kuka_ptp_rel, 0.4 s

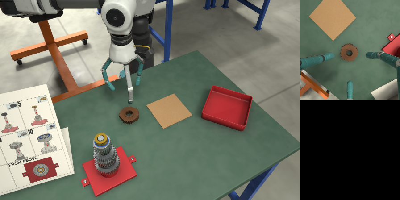R joints 119 62 -98 115 102 -95 125, 552 -307 144, 0 -1 -100, 32 -95 1, 86, tips 0 -49 199, 43 25 199, -43 24 199. Torso joints 243. Base. Camera 1122 -508 765, -59 30 -75, 46 89 -1

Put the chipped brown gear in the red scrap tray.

PTP_REL {A1 -6.88, A2 0.79, A3 -1.77, A4 1.45, A5 -6.53, A6 5.60, A7 -9.35}
GRIP(85.7)
